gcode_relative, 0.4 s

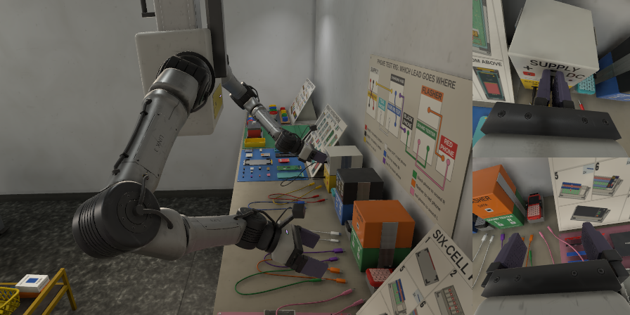R 334 -361 178, 90 0 -44, 0 -100 0, 94. L 472 319 139, 89 -1 -46, 0 -100 1, 8. Base. Camera 219 -995 681, -8 93 -37, 100 6 -6

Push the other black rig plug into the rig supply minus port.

T2 G91 G1 X5.0 Y-0.5 Z1.9 A0.0 B-0.2 C0.0 S23.4
